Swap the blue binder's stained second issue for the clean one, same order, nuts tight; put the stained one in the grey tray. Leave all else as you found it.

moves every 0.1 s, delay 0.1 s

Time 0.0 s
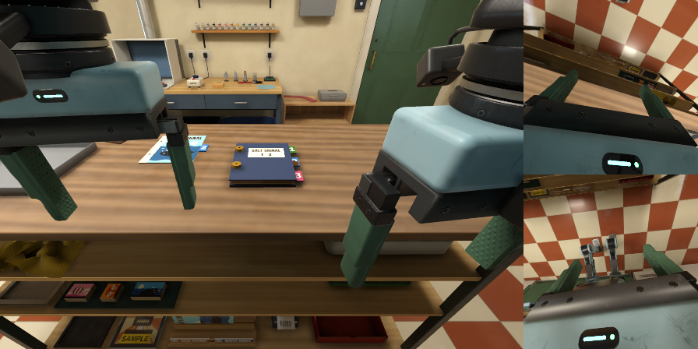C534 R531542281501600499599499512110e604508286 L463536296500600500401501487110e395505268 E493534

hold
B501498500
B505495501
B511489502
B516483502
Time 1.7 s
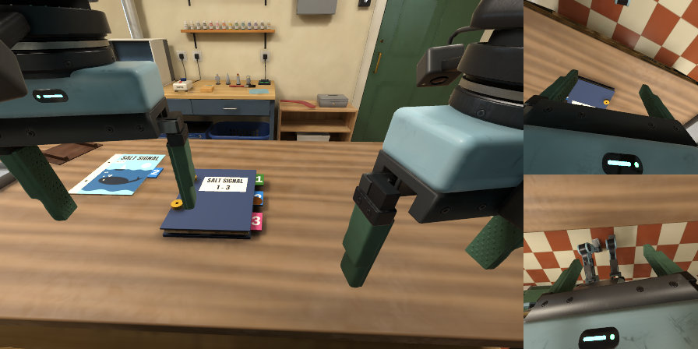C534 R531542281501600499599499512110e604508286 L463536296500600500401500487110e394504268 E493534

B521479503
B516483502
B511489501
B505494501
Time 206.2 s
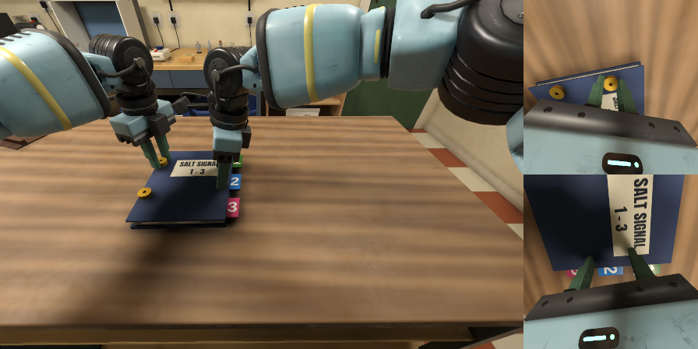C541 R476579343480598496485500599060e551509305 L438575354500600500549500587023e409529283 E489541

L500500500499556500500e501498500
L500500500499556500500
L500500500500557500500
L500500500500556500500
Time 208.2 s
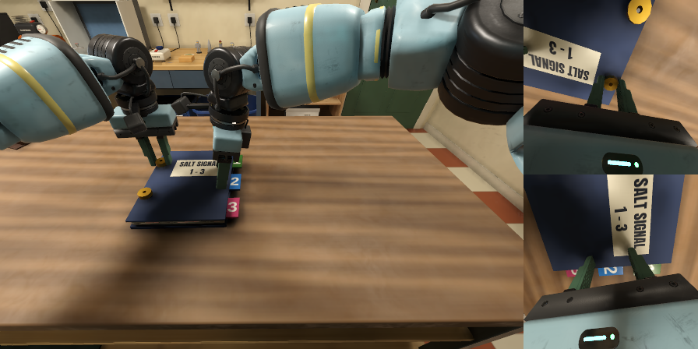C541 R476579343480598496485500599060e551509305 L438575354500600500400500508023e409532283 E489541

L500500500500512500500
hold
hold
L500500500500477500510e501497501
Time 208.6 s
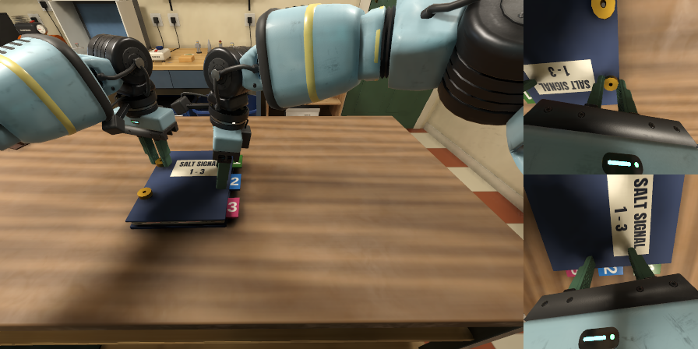C541 R476579343480598496485500599060e551509305 L438575354500600500404500527023e409532283 E489541

L500500500500454500500
L500500500500445500500
L500501500500444500500
L500501500500444500500
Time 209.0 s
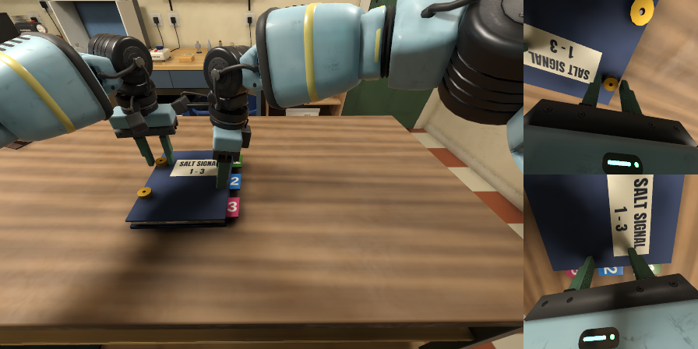C541 R476579343480598496485500599060e551509305 L438575354500600500403500474033e409531283 E489541

L500500501500443500500
L500500501501443500500
L500500500501444500500
L500501500500444500500e500497499
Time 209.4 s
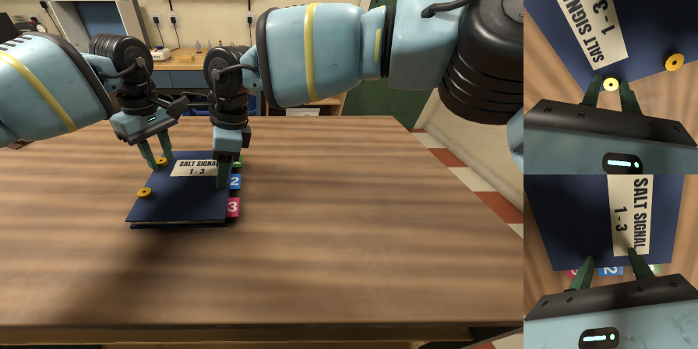C541 R476579342479598496485500599060e551509305 L438575354500600500464500407033e409531283 E489541

L500501500500444500500
L500500501501444500500
L500499501501444500500
L500500500500444500500
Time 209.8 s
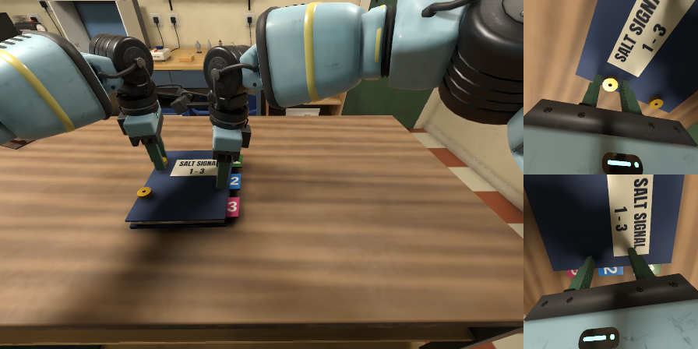C541 R476579342479598496485500599060e551508305 L438575354500600500536500407033e409530283 E489541

L500501500500444500500
L500500501501444500500
L500500501501444500500
L499500500500444500500e500496499
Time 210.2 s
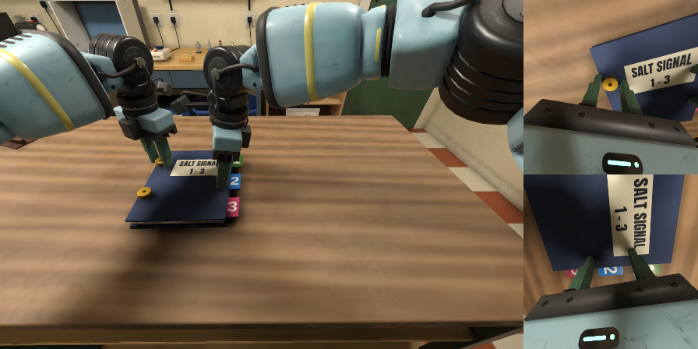C541 R476579342480598496485500599060e551508305 L438575354500600500593500464033e409530283 E489541

L499501500500444500500
L500500500500444500500
L501501500500444500500
L500500500501444500500
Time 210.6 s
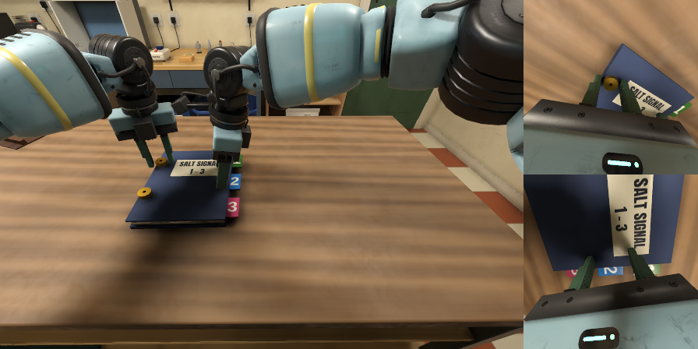C541 R476579343479598497485500599060e551509305 L438575354500600500584500555033e409529283 E489541

L500500500501444500500
L500500500500444500500
L500500501500445500500
L500500501500444500500
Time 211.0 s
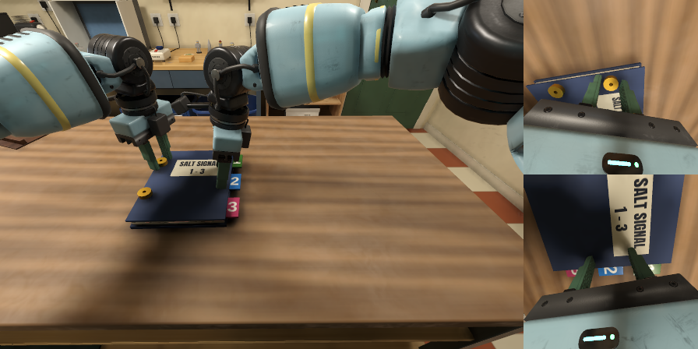C541 R476579343480598497485500599060e551509305 L438575354500600500516500599033e409528283 E489541

L500500500500444500500e500495500
L500501500500444500500
L500500500501448500500
L500501500500467500500
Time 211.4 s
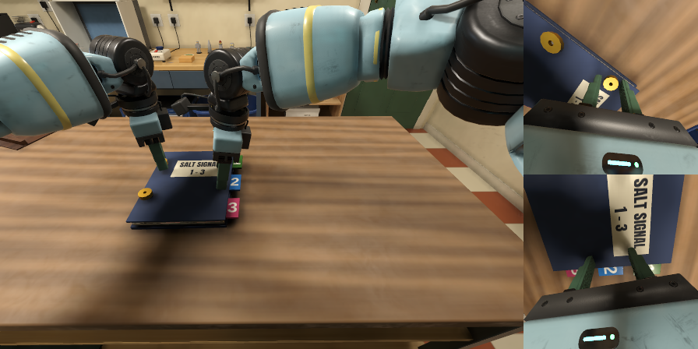C541 R476579343479598497485500599060e551509305 L438576354500600500438500578033e409527283 E489541

L500500501500488500500
hold
L500501500500500500479
hold
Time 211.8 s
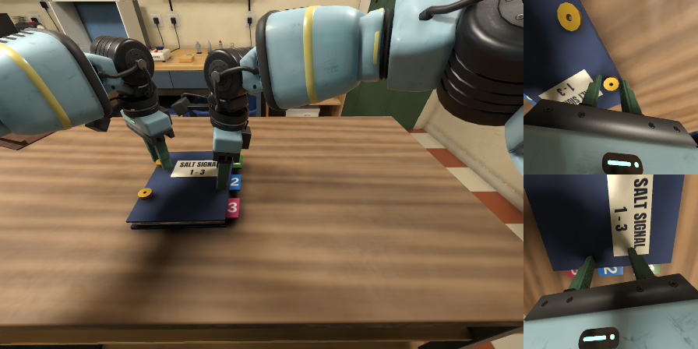C541 R476579343479598497485500599060e551509305 L438576354500600500424500564033e410527283 E489541

L499500500
L500500500
L500500500500504500500
L500500500500524500500
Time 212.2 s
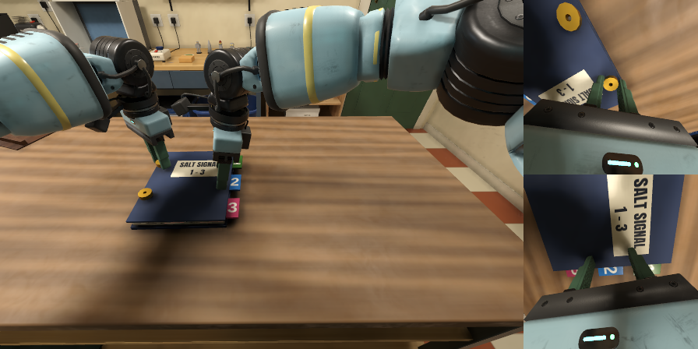C541 R476579343480598496485500599060e551509305 L438576354500600500423500564025e409527283 E489541

L500500500499544500500
L500500500499554500500
L500500500499556500500
L500500500499556500500
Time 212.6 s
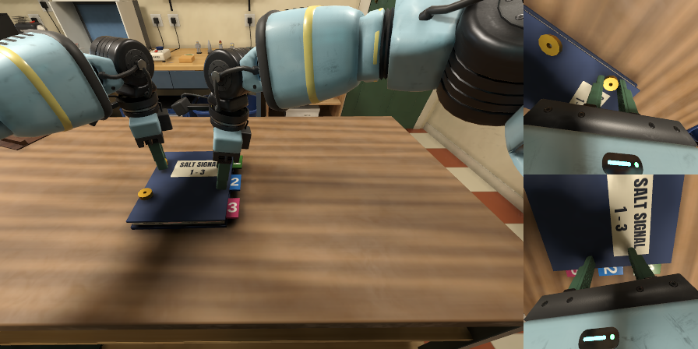C541 R476579343480598496485500599060e551509305 L438576354500600500468500595025e409528283 E489541

L500500500499556500500
L500500500499556500500
L500500500499556500500
L500500500499557500500
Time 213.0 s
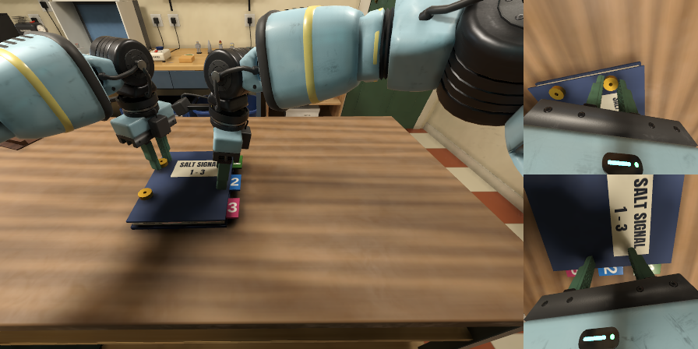C541 R476579343480598496485500599060e551509305 L438576354500600500558500582025e409529283 E489541

L500500500499556500500
L500500501499556500500
L500500501499556500500
L500500501500556500500
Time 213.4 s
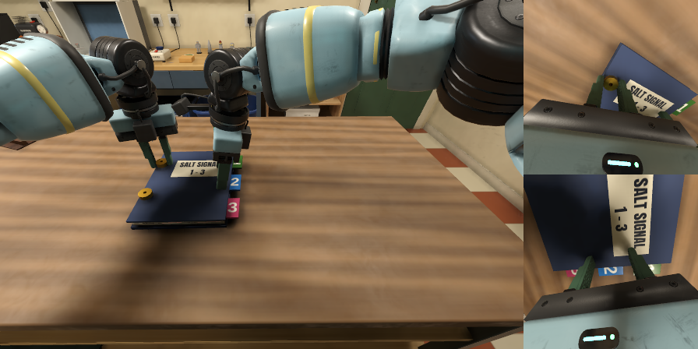C541 R476579343480598497485500599060e551509305 L438576354500600500598500522025e409530283 E489541

L500500501500556500500
L500500501500556500500
L500500501500556500500
L500500500500556500500
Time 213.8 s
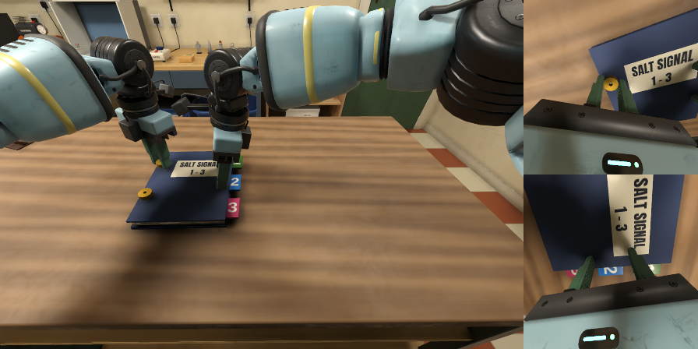C541 R476579343480598497485500599060e551509305 L438576354500600500582500442025e409531283 E489541

L501500500500556500500
L501500500499557500500
L501500500499556500500
L501500500499556500500e501497500
